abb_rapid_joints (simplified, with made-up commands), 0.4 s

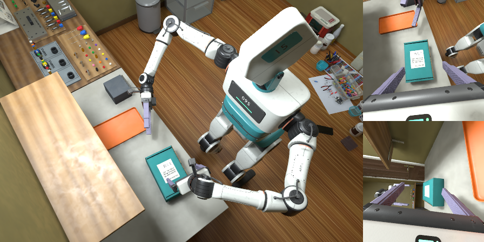R joints 95 77 -127 103 -158 -34 -39, 507 -232 942, 53 82 -21, -12 -17 -98, 128. L joints 100 33 -95 82 -58 73 -53, 512 57 988, -8 -49 -87, -99 15 0, 128. Torso joints 334. Base. Camera 752 281 2120, -31 -34 -89, -80 60 4
T_ROB_R: MoveAbsJ [95.3,77.5,-127.3,102.7,-158.4,-34.1,-39.5], v10, fine, tool0;
T_ROB_R: g_MoveTo 128.0;
T_ROB_L: MoveAbsJ [99.9,33.1,-95.4,81.6,-58.2,72.8,-53.5], v10, fine, tool0;
T_ROB_L: g_MoveTo 128.0;
Set_torso [334.4];
Set_base [0.0,0.0,0.0];

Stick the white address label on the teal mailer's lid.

Stop;
